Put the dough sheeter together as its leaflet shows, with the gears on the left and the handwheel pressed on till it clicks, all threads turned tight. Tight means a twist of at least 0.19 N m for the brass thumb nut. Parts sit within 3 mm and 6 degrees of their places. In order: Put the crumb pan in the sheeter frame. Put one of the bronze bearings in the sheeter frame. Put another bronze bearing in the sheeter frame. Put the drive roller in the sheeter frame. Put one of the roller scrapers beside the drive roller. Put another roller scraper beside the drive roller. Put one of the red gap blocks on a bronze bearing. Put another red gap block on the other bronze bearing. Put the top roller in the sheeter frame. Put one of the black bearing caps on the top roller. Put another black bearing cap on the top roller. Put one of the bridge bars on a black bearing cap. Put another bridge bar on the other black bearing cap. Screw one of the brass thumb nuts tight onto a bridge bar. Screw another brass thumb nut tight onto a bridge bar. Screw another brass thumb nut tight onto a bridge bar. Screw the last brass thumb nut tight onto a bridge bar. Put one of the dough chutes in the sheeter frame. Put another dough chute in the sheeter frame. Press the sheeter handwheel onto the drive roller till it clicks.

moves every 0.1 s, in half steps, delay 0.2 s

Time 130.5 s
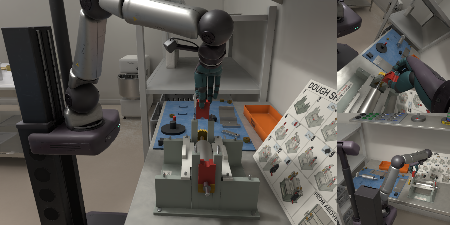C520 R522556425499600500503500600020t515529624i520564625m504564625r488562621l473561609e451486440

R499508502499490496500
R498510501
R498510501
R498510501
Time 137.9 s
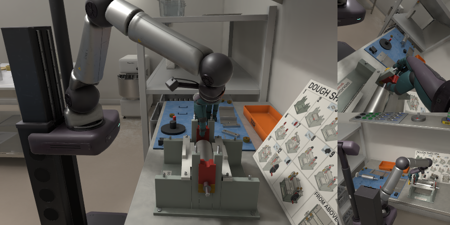C520 R522577425501600506498494600036t515521624i521572626m504572625r488572622l473575609e456491433

R499414530491512499500m500506500
R502420554485520500500
R505438578480528502500
R507466598474534504500
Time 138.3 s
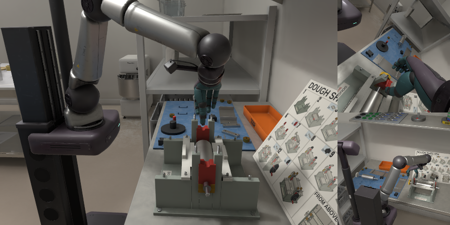C520 R522564429502600502504498600061t515508624i521585626m504585625r488586622l473587609e450485440

R508490608474538504500
R510508614475542506500
R511518618476544505500
R512520620479544506500
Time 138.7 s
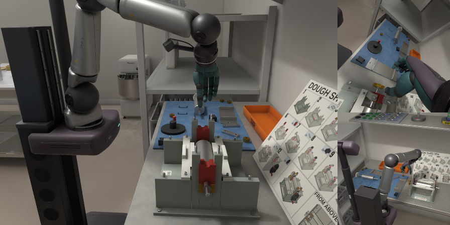C520 R524560446498599487524513596062t515508624i521585626m504585625r488586622l473587609e443479453

R510522622481544508500
R511520624485546507500
R512522628487548506500
R513522630491548505500
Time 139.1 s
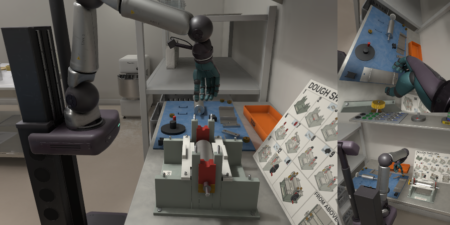C520 R526564466488597477547526585062t515508624i521585626m504585625r488586622l473587609e440478460

R513524630493548504500
R513524630497550503500
R513522630500550500500
R513522630503550497500
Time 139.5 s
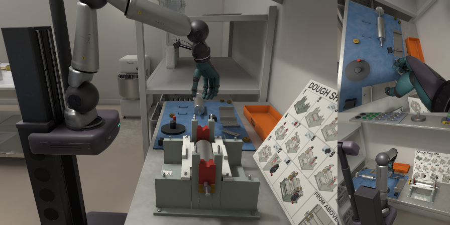C520 R528568485479595476565531570062t515508624i521585626m504585625r488586622l473587609e441478464

R510522629505550494500
R510522627506550492500
R509522625507548488500
R508522623508548485500
